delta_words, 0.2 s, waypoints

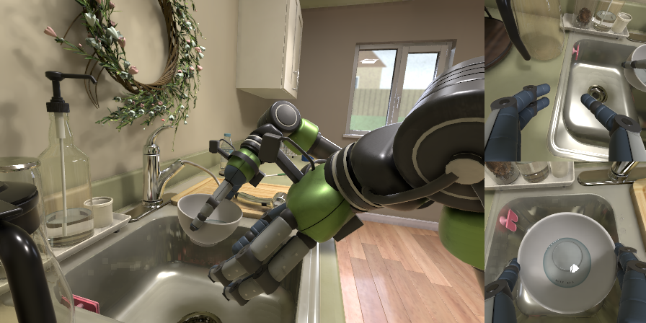R -58 200 498, -54 83 12, 23 0 97, 126, tips 0 -75 144, 12 76 145, -12 76 145. L 1 161 252, -70 70 15, 21 0 98, 46, tips 0 32 146, 12 -31 147, -12 -31 147. Camera 468, 1 18 98, 100 -4 0

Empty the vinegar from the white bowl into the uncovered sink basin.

R left 9 down 33 near 21 tipaway 2 ccw 2 tipleft 10 close 7t500543507i500464508m500466508 L right 0 close 1t500501500i500500500m500501499
